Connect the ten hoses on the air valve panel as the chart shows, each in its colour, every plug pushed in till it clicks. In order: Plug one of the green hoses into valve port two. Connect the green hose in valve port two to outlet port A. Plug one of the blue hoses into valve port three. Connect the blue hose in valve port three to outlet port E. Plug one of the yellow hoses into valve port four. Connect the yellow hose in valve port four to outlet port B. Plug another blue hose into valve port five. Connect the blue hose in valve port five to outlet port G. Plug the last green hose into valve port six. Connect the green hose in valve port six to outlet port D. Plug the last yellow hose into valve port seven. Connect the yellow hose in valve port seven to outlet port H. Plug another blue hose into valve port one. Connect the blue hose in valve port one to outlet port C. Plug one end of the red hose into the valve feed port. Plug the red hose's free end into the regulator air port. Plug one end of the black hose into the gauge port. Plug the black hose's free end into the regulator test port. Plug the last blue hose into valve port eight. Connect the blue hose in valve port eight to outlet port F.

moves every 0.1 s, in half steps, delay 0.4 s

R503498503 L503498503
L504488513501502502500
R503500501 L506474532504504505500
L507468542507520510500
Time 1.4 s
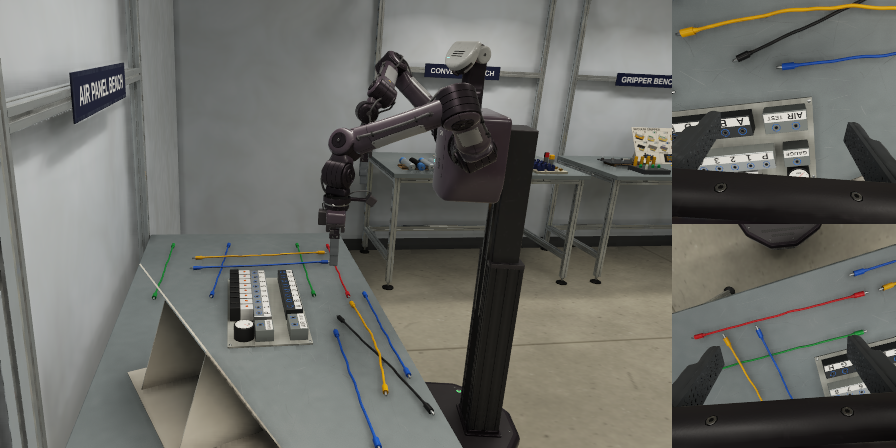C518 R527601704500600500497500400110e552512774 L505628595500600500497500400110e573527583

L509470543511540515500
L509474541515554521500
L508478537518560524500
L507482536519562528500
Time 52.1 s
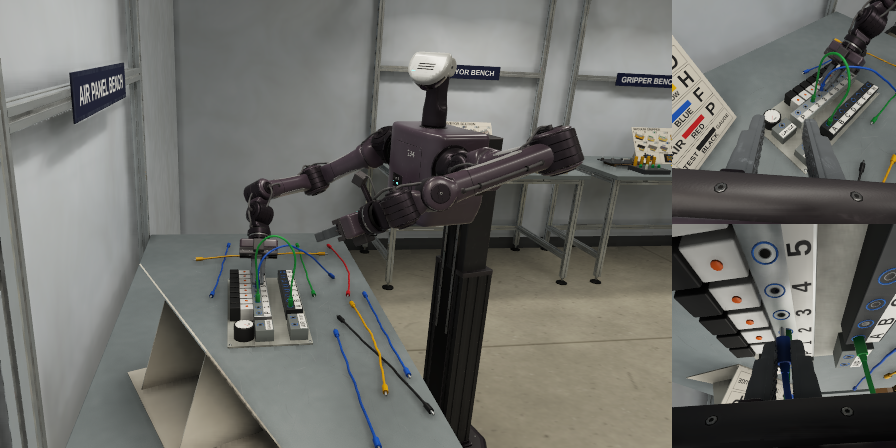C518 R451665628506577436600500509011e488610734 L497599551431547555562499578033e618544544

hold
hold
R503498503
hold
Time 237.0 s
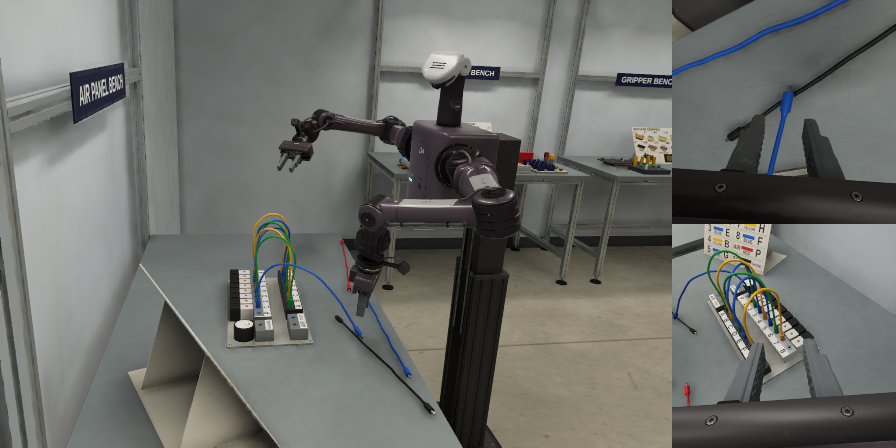C518 R462599722469547417406500535033e560572796 L525663588494598519471516406033e588577535

hold
hold
hold
hold
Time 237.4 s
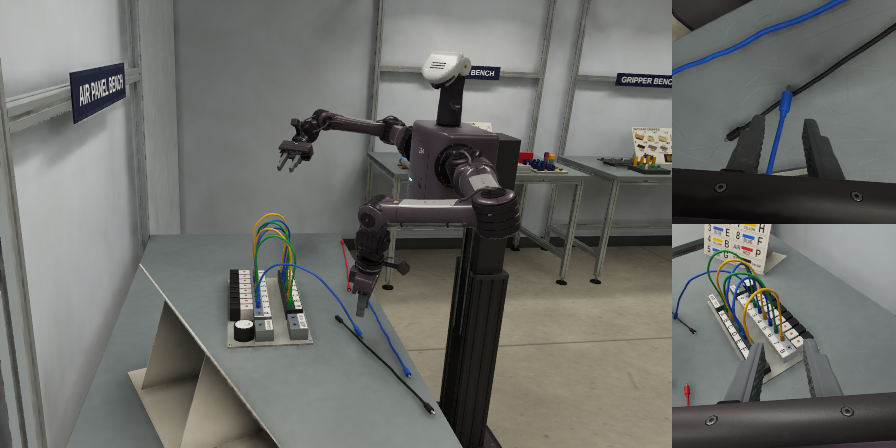C518 R462599722469547417406500535033e560572796 L525663588494598519471516406033e588577535

hold
hold
hold
hold
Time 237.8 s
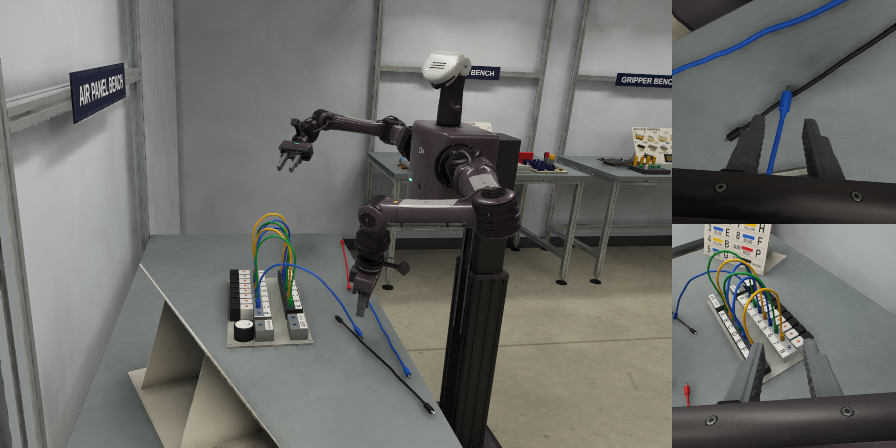C518 R462599722469547417406500535033e560572796 L525663588494598519471516406033e588577535

hold
hold
hold
hold
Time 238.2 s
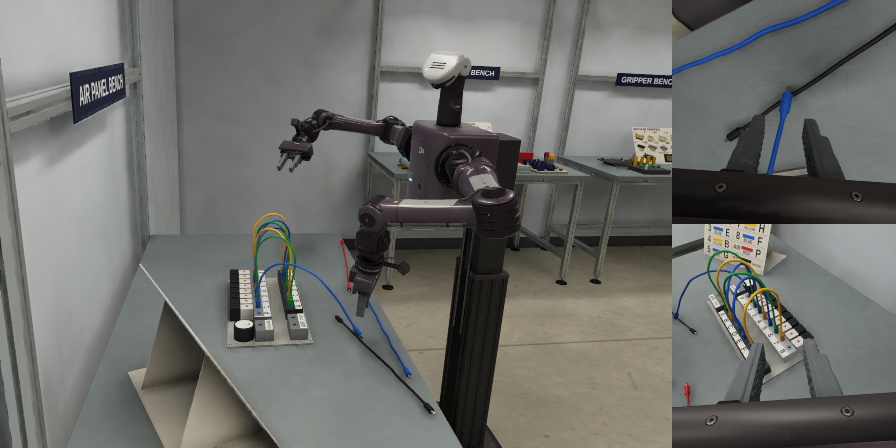C518 R462599722469547417406500535033e560572796 L525663588494598519471516406033e588577535

hold
hold
hold
hold
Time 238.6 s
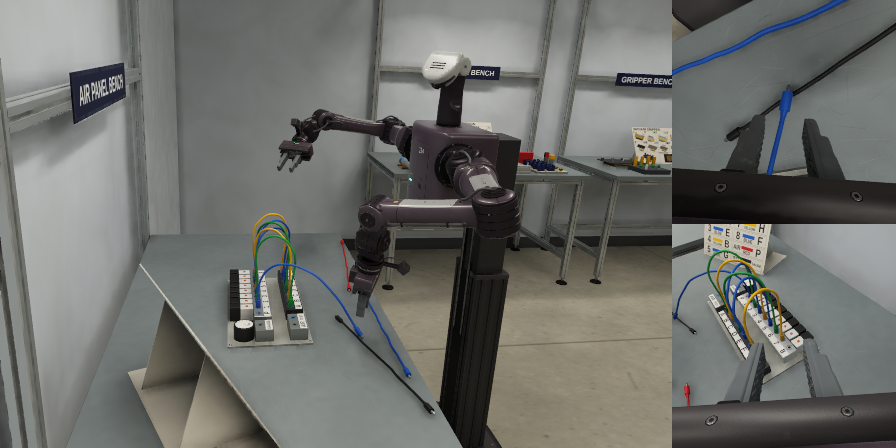C518 R462599722469547417406500535033e560572796 L525663588494598519471516406033e588577535

hold
hold
hold
hold
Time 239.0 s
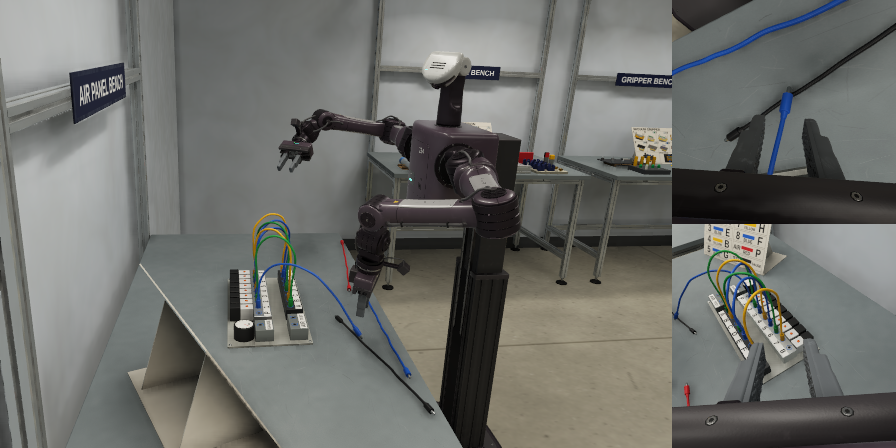C518 R462599722469547417406500535033e560572796 L525663588494598519471516406033e588577535

hold
hold
hold
hold
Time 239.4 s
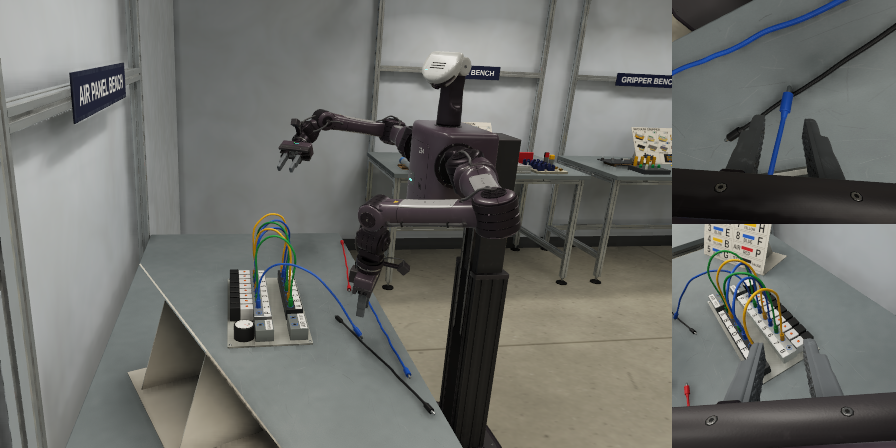C518 R462599722469547417406500535033e560572796 L525663588494598519471516406033e588577535

hold
hold
hold
hold
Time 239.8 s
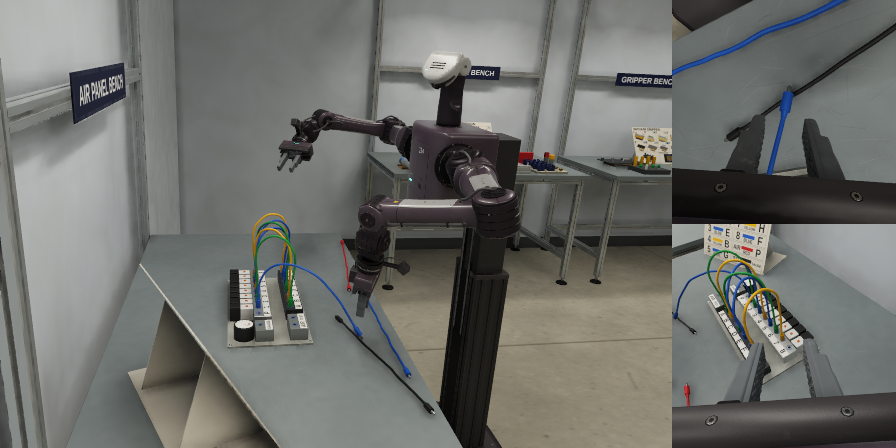C518 R462599722469547417406500535033e560572796 L525663588494598519471516406033e588577535

hold
L498516501499512498496
L493532504499524496500
L492542507499526496500
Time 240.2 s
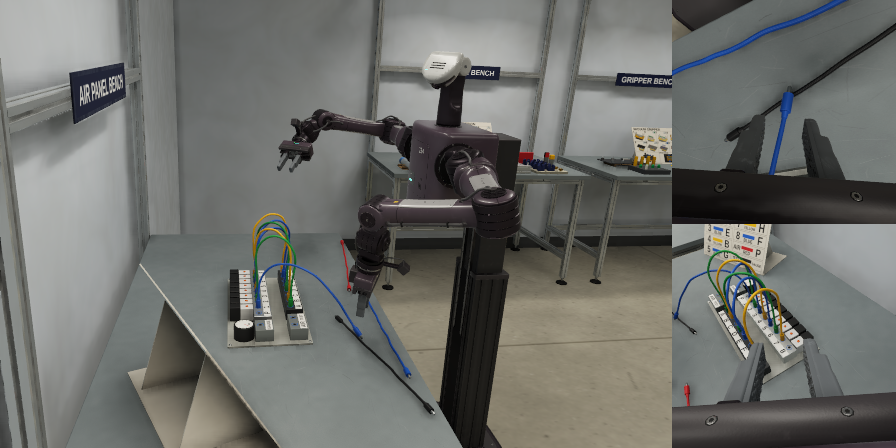C518 R462599722469547417406500535033e560572796 L525663588494598519471516406033e588577535

L494542506499522498500
L497538505500514500500
L502532506500506500500
L502526506500502500500
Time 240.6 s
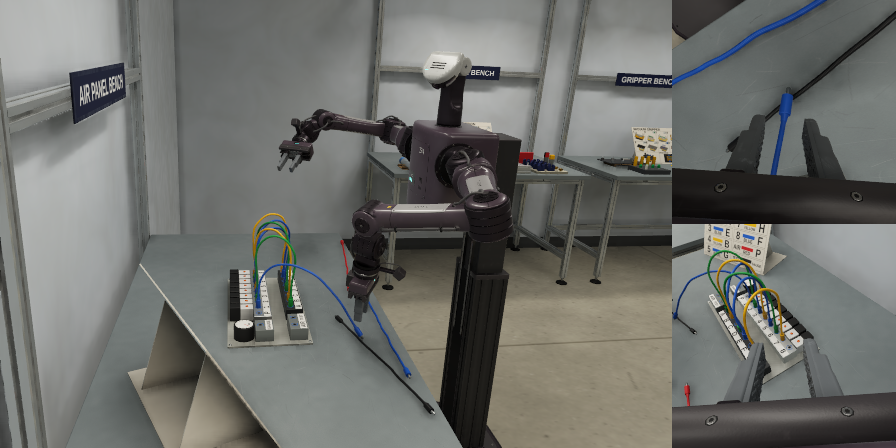C518 R462599722469547417406500535033e560572796 L523669589499598518458517411033e582581536

L501522504
L501516502e490500501
L501512502
L503506501
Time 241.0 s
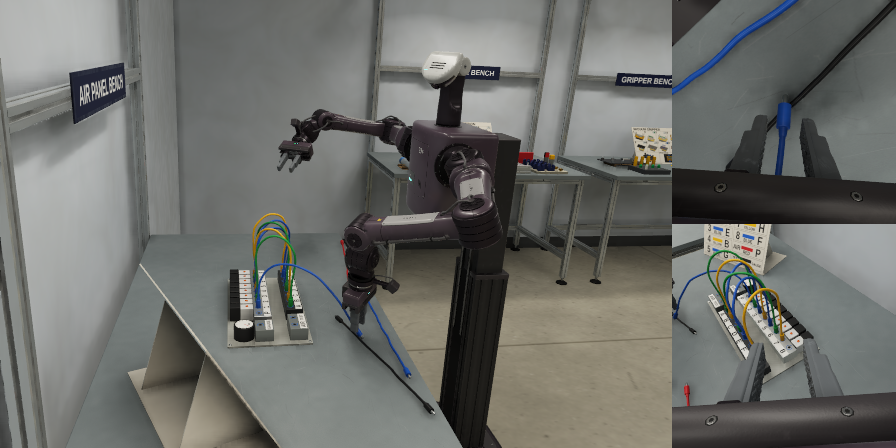C518 R462599722469547417406500535033e560572796 L523677590501598519452517414029e579584537

L504504501
L502502499
hold
hold
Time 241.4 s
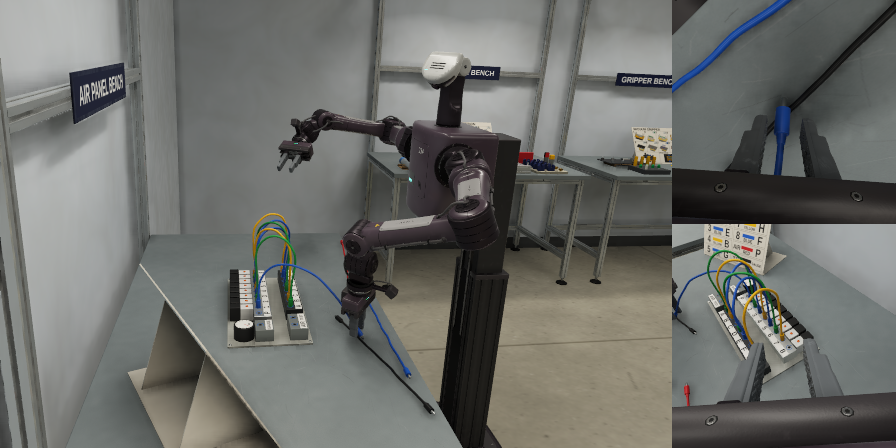C518 R462599722469547417406500535033e560573796 L523680591501598518452517414029e578585537

L502498499500500500471
hold
hold
hold
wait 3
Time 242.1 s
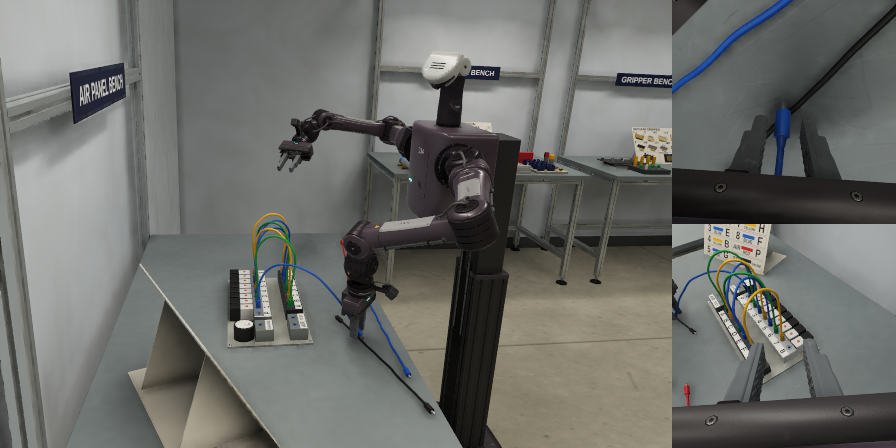C518 R462599722469547417406500535033e560573796 L523680591501598518452517414029e577585538

hold
hold
hold
L495482506
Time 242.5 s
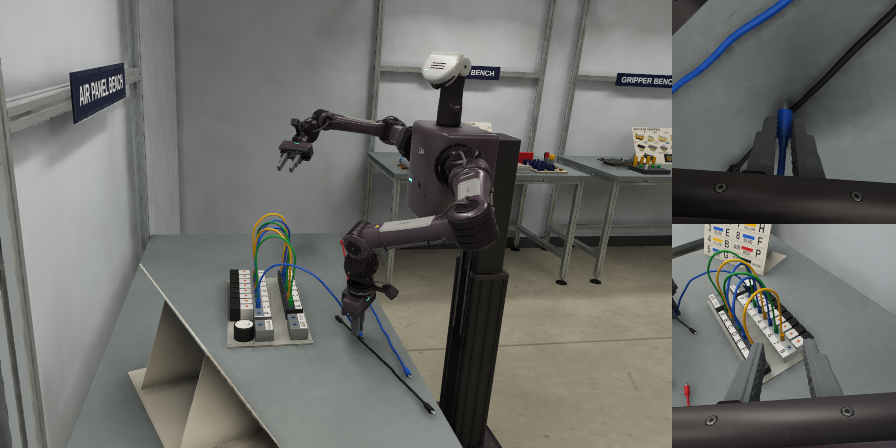C518 R462599722469547417406500535033e560573796 L523680591501598518453517414012e577585538

L487464512
L471470534501500504500
L455484558503496510500
L446492574502486518500
L441492579498474528500
L441486579498466532500
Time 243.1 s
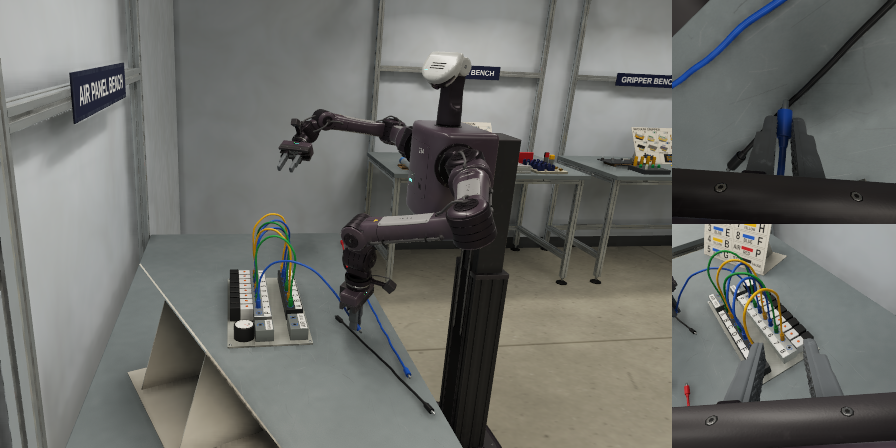C518 R462599722469547417406500535033e560573796 L519675595500598519452517414012e574585538

L439480578496462535500
L435476573495458537500
L429474566496458539500e426532552
L424470557496458541500e423530562
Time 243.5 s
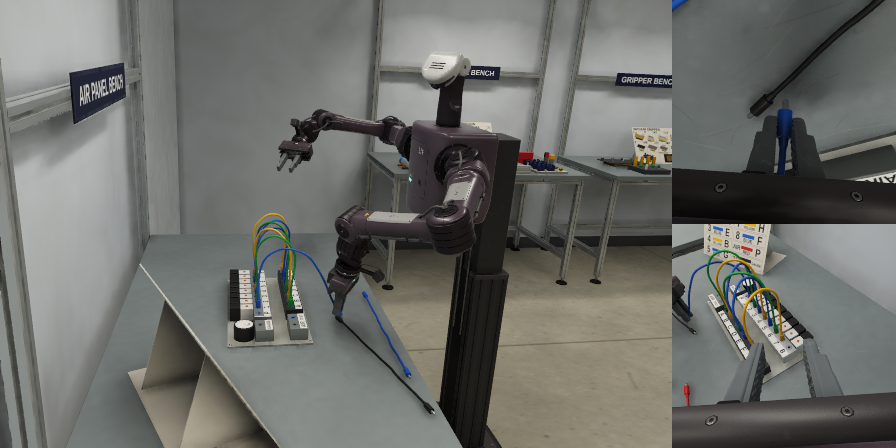C518 R462599722469547417406500535033e560573796 L506673612479596516466508406012e565591542

L419468549497460543500
L423474535497466539500
L431480520498474532500
L447494504498484520500e473496527
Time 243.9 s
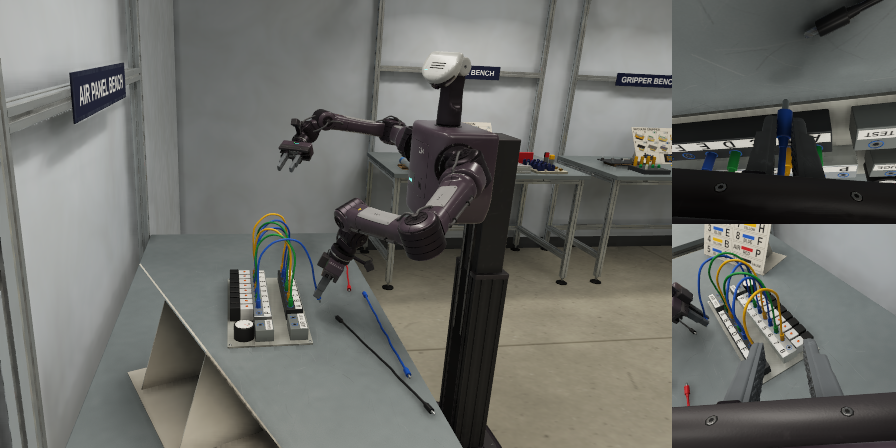C518 R462599722469547417406500535033e560572796 L490667627449586501497500400012e549598554

L467506496
L483504493
hold
hold
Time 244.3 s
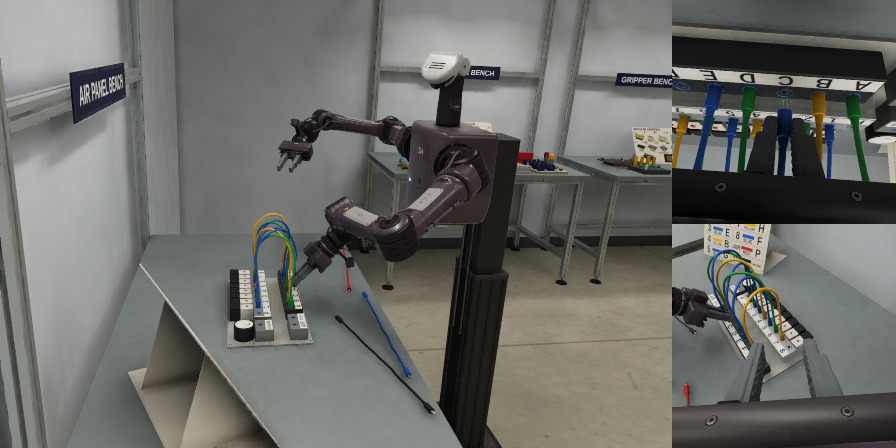C518 R462599722469547417406500535033e560572796 L474664633432572488517499402012e540602564

hold
hold
L504504499
L506508498
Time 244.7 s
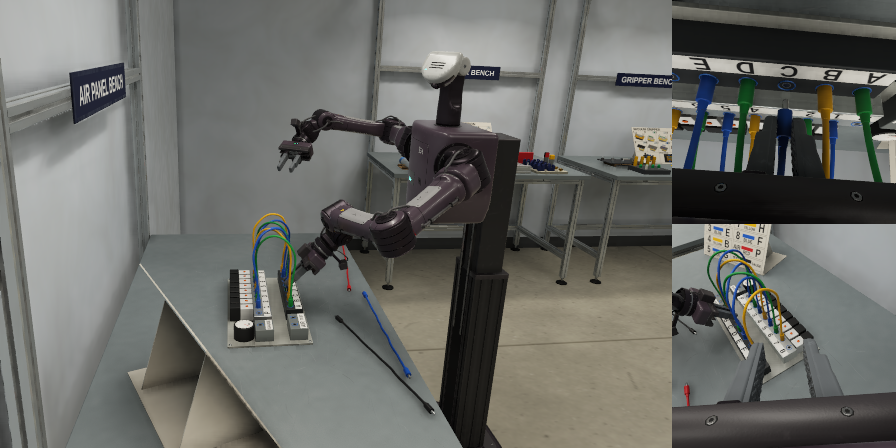C518 R462599722469547417406500535033e560572796 L472664632432572487517499402012e539601564

L506510498
L504508499502500499500
L504508499
L502508499
L502508499
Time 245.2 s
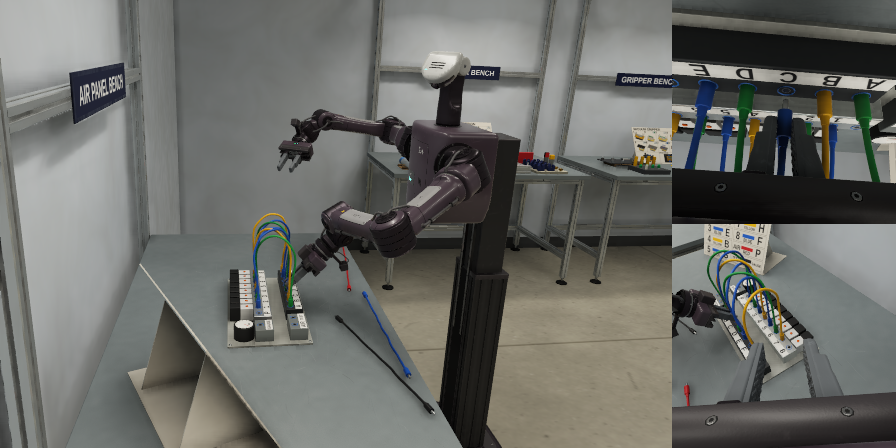C518 R462599722469547417406500535033e560572796 L472666632432572487518499402012e539601564

L504508499
L504508499
L504510499
L504512499
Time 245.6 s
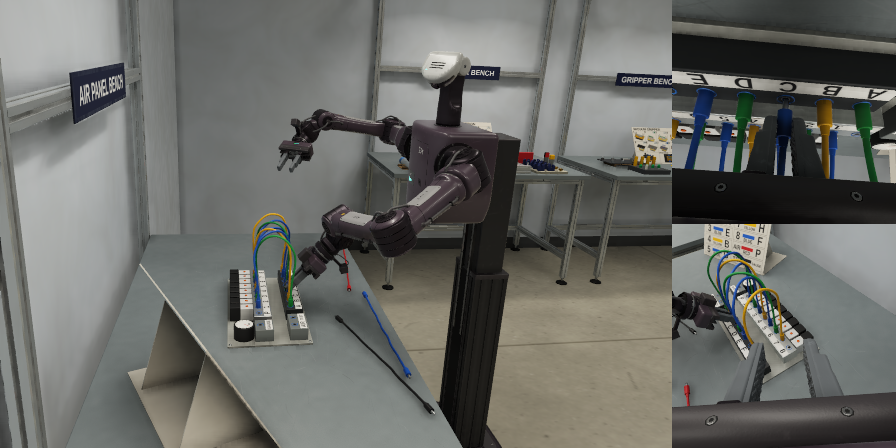C518 R462599722469547417406500535033e560572796 L472668632432572488518500402012e539600564

L504514499
L504516499
L504518499
L504520499
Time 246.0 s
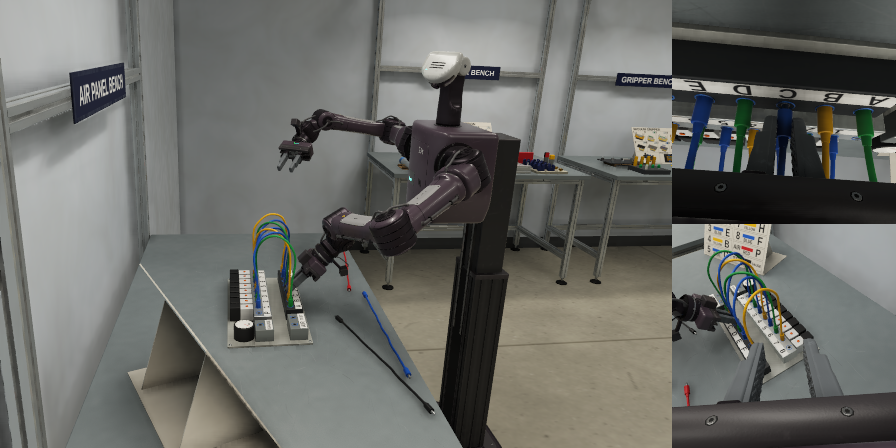C518 R462599722469547417406500535033e560572796 L472670632431572488518500402012e539600564

L504518499
L504522499
L504526499
L504522499
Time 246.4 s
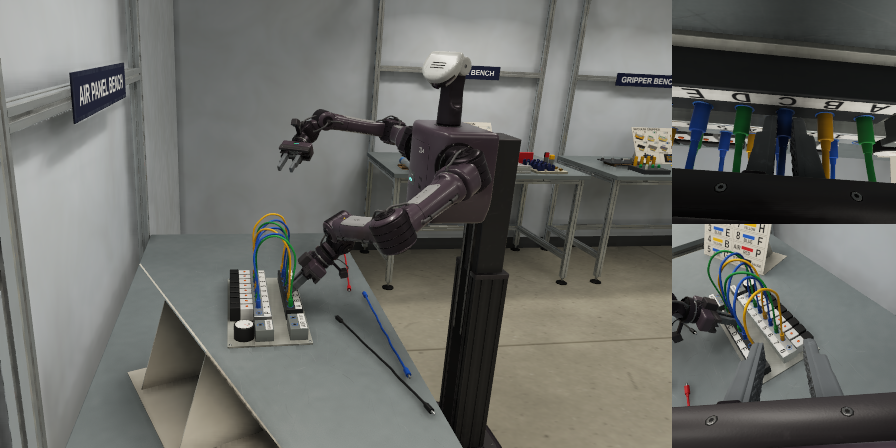C518 R462599722469547417406500535033e560572796 L472671632431571488518500402012e538599564

L504518499e495500506
L504512499
L504508499
hold
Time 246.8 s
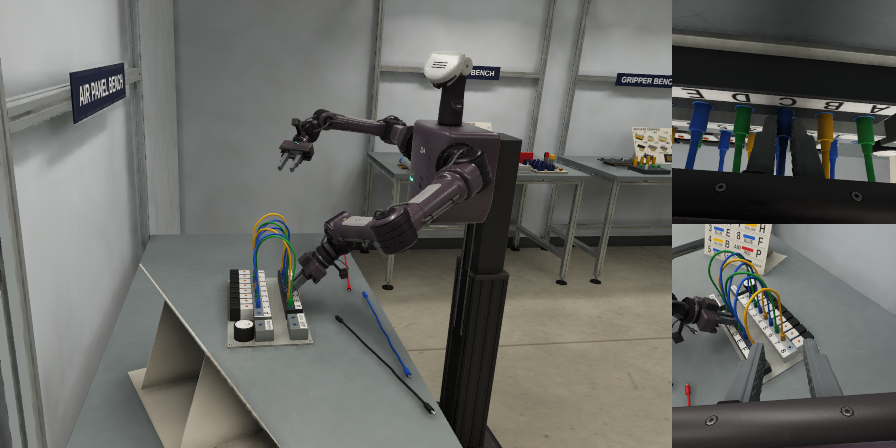C518 R462599722469547417406500535033e560572796 L472671632431571487518500402012e538599564

hold
hold
hold
L504502501
